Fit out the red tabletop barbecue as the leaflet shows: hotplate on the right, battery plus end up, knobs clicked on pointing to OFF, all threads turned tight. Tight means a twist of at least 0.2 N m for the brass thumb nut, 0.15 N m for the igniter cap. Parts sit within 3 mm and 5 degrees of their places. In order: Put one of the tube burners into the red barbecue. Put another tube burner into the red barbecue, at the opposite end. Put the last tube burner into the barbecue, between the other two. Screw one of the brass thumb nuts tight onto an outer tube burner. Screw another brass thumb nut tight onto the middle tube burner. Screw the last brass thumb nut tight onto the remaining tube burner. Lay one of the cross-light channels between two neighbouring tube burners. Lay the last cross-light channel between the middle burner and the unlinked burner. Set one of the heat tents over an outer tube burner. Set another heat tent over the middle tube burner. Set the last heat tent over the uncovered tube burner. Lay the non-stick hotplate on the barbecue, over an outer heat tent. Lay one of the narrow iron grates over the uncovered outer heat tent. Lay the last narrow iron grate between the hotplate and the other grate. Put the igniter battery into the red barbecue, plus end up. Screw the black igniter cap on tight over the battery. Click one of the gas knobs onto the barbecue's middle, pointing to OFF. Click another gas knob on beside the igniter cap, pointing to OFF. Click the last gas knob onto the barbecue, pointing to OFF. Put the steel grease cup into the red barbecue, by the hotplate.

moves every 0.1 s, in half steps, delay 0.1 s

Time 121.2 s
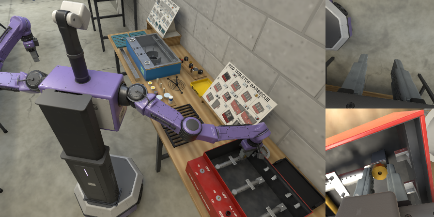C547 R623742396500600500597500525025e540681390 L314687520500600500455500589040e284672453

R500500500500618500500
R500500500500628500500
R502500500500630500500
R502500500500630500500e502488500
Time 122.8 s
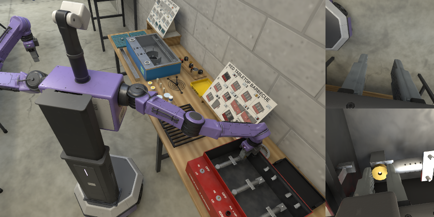C547 R623742396500600500407500464024e541672391 L314687520500600500455500589040e284673453

R502500498500588500500
hold
hold
hold
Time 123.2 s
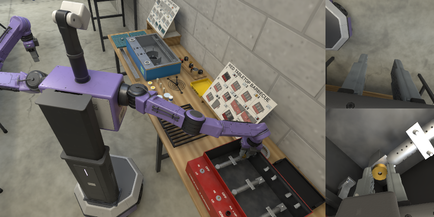C547 R623742396500600500401500512024e542670391 L314687521500600500455500589040e284673453

hold
R500500500500522500500
R500500500498546500500e500498500
R500500500498566500500
R500500500500566500500
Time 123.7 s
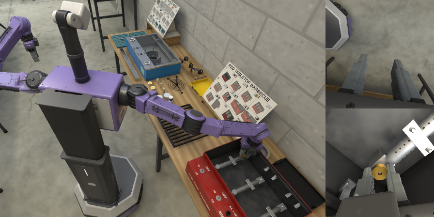C547 R623742396500600500403500523024e542669391 L314687520500600500455500589040e284672453

R500500500500546500500
hold
hold
hold
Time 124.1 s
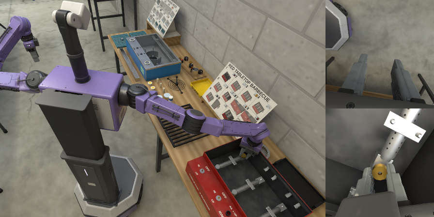C547 R623742396500600500414500551024e542668391 L314687520500600500455500589040e284672453

R500500500500528500500
R500500500500552500500
R500500500500552500500
R500500500500530500500
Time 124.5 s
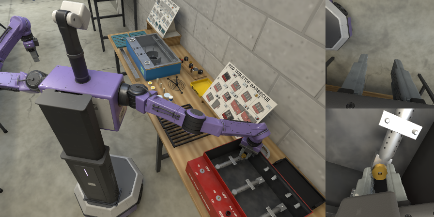C547 R623742396500600500421500562024e542667391 L314687520500600500455500589040e284672453

hold
hold
hold
R500500500500500500510
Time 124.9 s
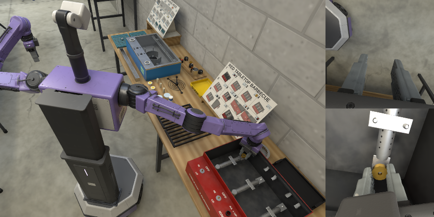C547 R623742396500600500430500571024e542667392 L314687520500600500455500589040e284672453

R500500500500500500508
hold
hold
R500498498500478500500
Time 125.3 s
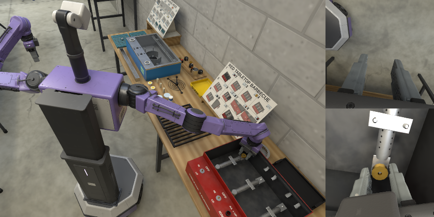C547 R623742396500600500430500571032e542667392 L314687520500600500455500589040e284672453

R500498498500436500500e497512494
R500500500500396500500
R500500500500374500500
R500500502500370500500e497522496
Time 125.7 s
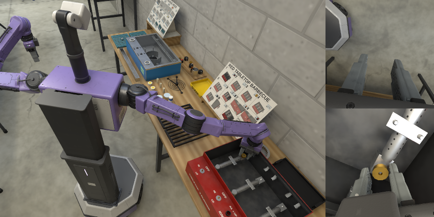C547 R623742396500600500408500539032e542668391 L314687520500600500455500589040e284673453

R500500500500370500500
R500500500500370500500
R500500498500370500500
R500500500500392500500
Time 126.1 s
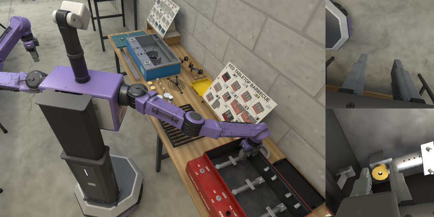C547 R623742396500600500407500462032e541672390 L314687520500600500455500589040e284672453

R500500500500434500500
hold
hold
hold
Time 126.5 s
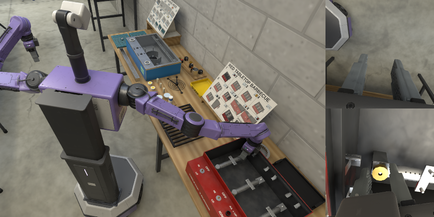C547 R623742396500600500429500430032e541673390 L314687520500600500455500589040e284672453

R500500500500500500482
hold
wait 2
R500500500500504500500
R500500500500520500500e500504500
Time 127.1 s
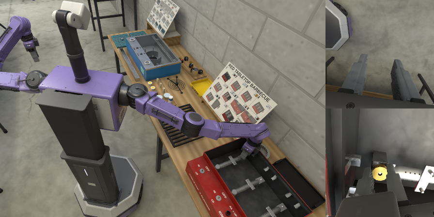C547 R623742395500600500429500430024e541673390 L314687520500600500455500589040e284672453

R500500500500536500500
R500500500500534500500
hold
hold
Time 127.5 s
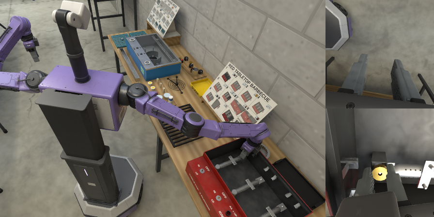C547 R623742395500600500419500441024e541673390 L314687520500600500455500589040e284672453

hold
R500500502500502500510
R500500502500502500508
hold
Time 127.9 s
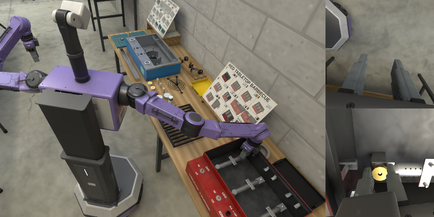C547 R623742395500600500418500442024e541673390 L314687520500600500455500589040e284672453

R500500500
R500496500
R500482500
R500462500
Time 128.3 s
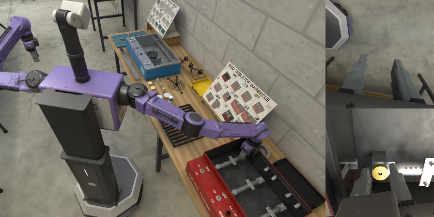C547 R623742396500600500418500443032e541672390 L314687520500600500455500589040e284672453

R496428503500498500500
R489400509500494500500
R477384525500484500500e480460469
R463384540500474500500e474462465
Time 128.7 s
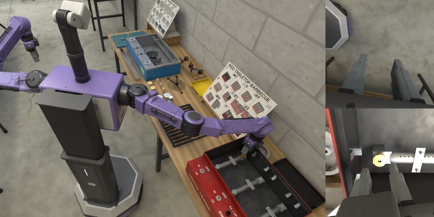C547 R622729397500600500419500442032e540668388 L314687520500600500455500589040e284672453

R451406556500462500500e470474462
R442432565500456500500
R437454571500452502500
R435466573500452502500
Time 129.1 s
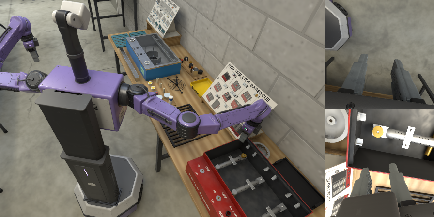C547 R614713406501600500433501426032e535663381 L314687520500600500455500589040e284672453

R435470573500452502500
R433472574500452502500
R433470572502452502500e489498489
R433470574502452502500
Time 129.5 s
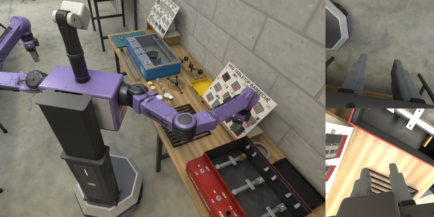C547 R603708419501600499457500410032e530660377 L314687520500600500455500589040e284672453

R435470573502452502500
R435472573500452502500
R435472573500450502500
R435472575500452502500
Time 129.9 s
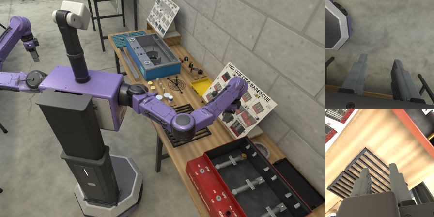C547 R592703431500600500484500401032e529659376 L314687520500600500455500589040e284672453

R435472575500450502500
R435470573500452500500e512496514
R435470573500452500500e516502516
R437472571502454500500
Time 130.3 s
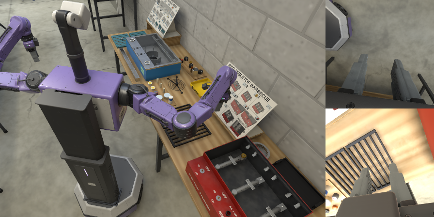C547 R580698443501600500513499401032e530657377 L314687520500600500455500589040e284672453

R442476565502456502500
R451482555500464502500
R465496538500476502500
R483508520500486500500
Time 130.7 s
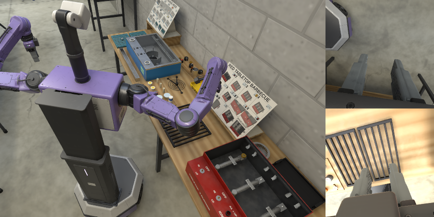C547 R571694454500600500537500407032e533657381 L314687520500600500455500589040e284672453

R493512507
hold
R500502500
hold
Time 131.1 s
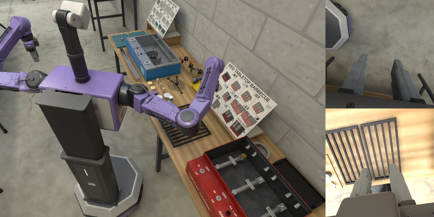C547 R569695456500600500541500409032e534658382 L314687520500600500455500589040e284672453

hold
B502500501
B509500505
B519500509
B530500512
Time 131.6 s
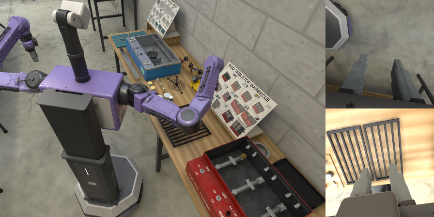C547 R569695460500600501543500410032e535658384 L312686520500600501454500589040e284672453

B540500512
B549500516
B557500521
R500500504 B563500525
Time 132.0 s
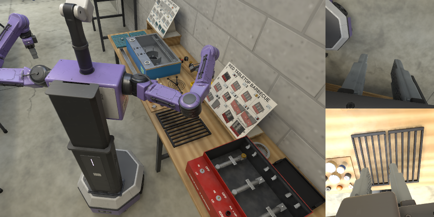C547 R568695487500600500549500413032e538658407 L308687530500600501448500585040e284672459

L498502502 B568500530
B572500534
B574501537
B575501538
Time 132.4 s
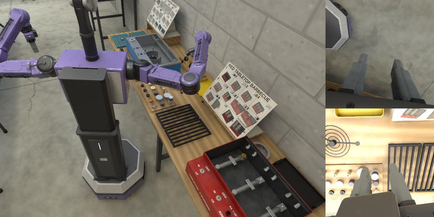C547 R563695528500600500556500417032e541658444 L300687547500600500441500580040e283672474

B573501539
B570501537
B566501537
B560501534
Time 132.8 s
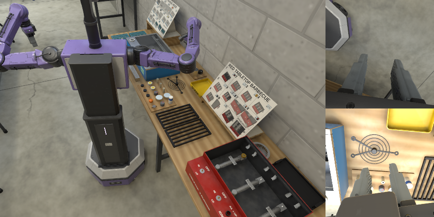C547 R554695572500600500564500424032e541658486 L290687564500600500433500574040e281672489

B553500530
B544500525
B535500520
B524499516
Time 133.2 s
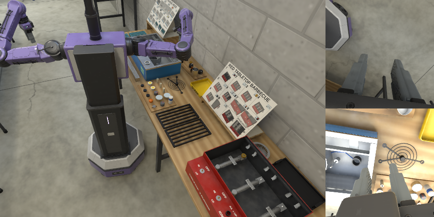C547 R544695602500600500570500428032e538658517 L282687575500600500427500569040e278672500

R503498494 L502498496 B513499509
hold
hold
hold
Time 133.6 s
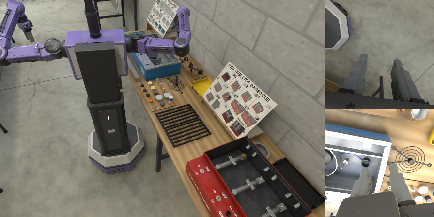C547 R541695609500600500571500430032e536658527 L280687576500600500426500567040e277672503

hold
hold
hold
hold
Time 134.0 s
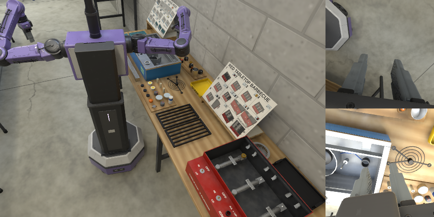C547 R542695609500600500571500430032e536658527 L280687576500600500426500567040e277672502

R500500498
hold
hold
hold
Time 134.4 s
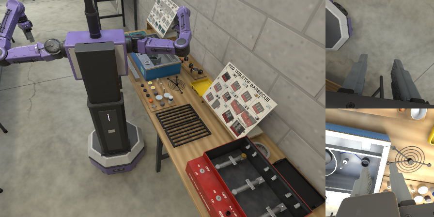C547 R542695609500600500571500430032e536658527 L280687576500600500426500567040e277672502

hold
R505494505500502500500 B500500500
R514490514500504500500
R534504532500512500500
R552524551500518500500
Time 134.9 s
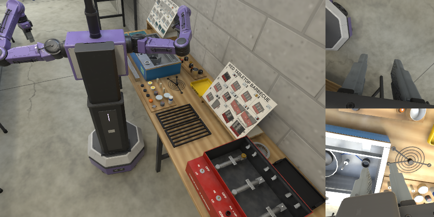C547 R543694610500600500570500429032e536658528 L280687576500600500426500567040e277672502

R570544567500526500500
R577550576500528500500
R581552578500528500500
R579552576500528498500
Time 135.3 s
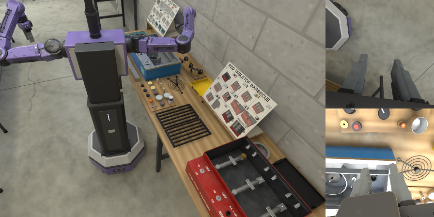C547 R555701621499600500559500419032e539659538 L280687576500600500426500567040e277672502

R578554574502528498500
R572558569502526496500
R556562553502520498500
R536562535502512498500
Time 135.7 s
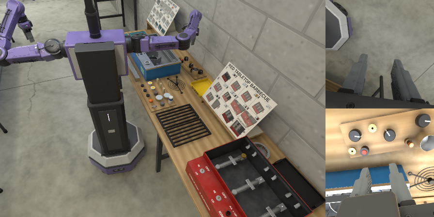C547 R568710634499600500546500411032e540663554 L280687576500600500426500567040e277672502

R518550516502506498500
R507532507
R502516502
R500506500500500498500
